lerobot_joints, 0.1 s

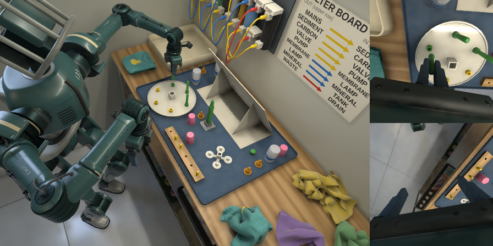R joints 105 30 -85 104 -74 98 -104, 408 -82 1095, 0 0 -100, 0 100 0, 110. L joints 91 90 -90 110 91 -92 -126, 359 455 979, -1 0 -100, 56 -83 0, 11. Torso joints 403. Base. Camera 640 -503 1877, -12 59 -80, 96 27 6
{"right_j1.pos": 105.4, "right_j2.pos": 29.7, "right_j3.pos": -85.5, "right_j4.pos": 104.1, "right_j5.pos": -73.9, "right_j6.pos": 98.3, "right_j7.pos": -103.8, "right_grip.pos": 100, "left_j1.pos": 91.4, "left_j2.pos": 89.7, "left_j3.pos": -89.7, "left_j4.pos": 109.5, "left_j5.pos": 90.9, "left_j6.pos": -91.8, "left_j7.pos": -126.1, "left_grip.pos": 10, "t1.pos": 403.0, "forward.pos": 0.0, "left.pos": 0.0, "turn_left.pos": 0.0}

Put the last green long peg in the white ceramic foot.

{"right_j1.pos": 105.4, "right_j2.pos": 29.7, "right_j3.pos": -85.5, "right_j4.pos": 104.1, "right_j5.pos": -73.9, "right_j6.pos": 98.3, "right_j7.pos": -103.8, "right_grip.pos": 100, "left_j1.pos": 89.4, "left_j2.pos": 90.5, "left_j3.pos": -90.9, "left_j4.pos": 109.3, "left_j5.pos": 89.7, "left_j6.pos": -88.9, "left_j7.pos": -127.1, "left_grip.pos": 0, "t1.pos": 403.1, "forward.pos": 0.0, "left.pos": 0.0, "turn_left.pos": 0.0}
